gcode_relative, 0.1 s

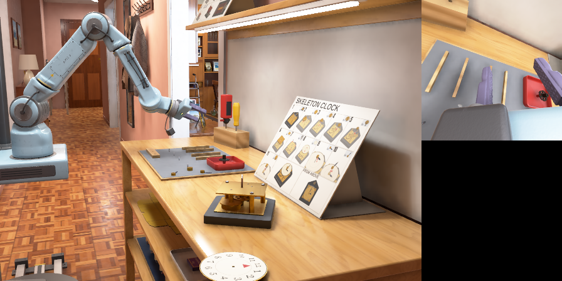R 671 -136 156, 91 0 -40, 24 -82 53, 58. Base. Camera 174 -1758 387, 32 93 -19, 95 -33 0

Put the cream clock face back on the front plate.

G91 G1 X-16.5 Y-23.6 Z-3.4 A-2.6 B-0.5 C0.4 S57.6
